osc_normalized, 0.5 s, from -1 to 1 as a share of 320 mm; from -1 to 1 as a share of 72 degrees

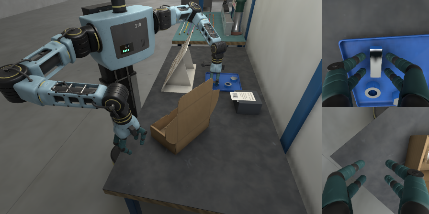R 428 -270 920, 0 9 -100, 1 100 9, 40, tips 19 -28 131, 19 28 131, -19 28 131, -19 -28 131. L 310 442 828, 0 0 -100, -51 86 0, 39, tips 19 28 132, 19 -27 131, -19 -28 131, -19 28 131. Base. Camera 844 -472 1435, -60 51 -62, 68 73 -6

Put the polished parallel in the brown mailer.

[0.000, 0.000, 0.000, 0.000, 0.000, 0.000, 0.29, 0.000, 0.000, 0.000, 0.000, 0.000, 0.000, 0.000, 0.000, 0.000, 0.000, 0.000, 0.000, 0.003, -0.001, -0.003, 0.000, 0.000, 0.000, 0.65, 0.000, -0.041, 0.000, 0.000, 0.039, 0.000, 0.000, 0.041, -0.001, 0.000, -0.037, -0.001, 0.000, 0.000, 0.000]
